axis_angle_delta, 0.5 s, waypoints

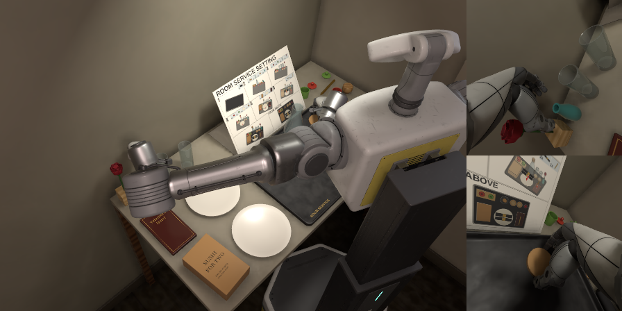R 570 -136 23, 2 0 -100, 96 -27 2, 45, tips 11 7 134, 17 88 136, 7 48 72, -11 45 63. L 469 642 146, 7 25 -97, -99 11 -5, 65, tips 12 -10 134, 25 -91 135, 7 -91 135, -11 -92 131. Base. Camera -460 616 1282, 59 -21 -78, -34 -94 0

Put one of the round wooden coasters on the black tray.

right position: 0.0 0.0 -0.1; gripper: 3.0; thumb: 0.0 0.6 0.0; index: 0.0 -0.5 0.0; middle: 0.0 0.0 0.0; ring: 0.0 0.0 0.0
left position: -0.2 0.2 -10.4; rotation: 0.63 -0.15 0.76 0.7; gripper: 6.5; thumb: 0.0 -0.1 0.0; index: 0.0 0.1 0.0; middle: 0.0 0.0 0.0; ring: 0.0 0.1 0.0
base: 0.0 0.0 0.0
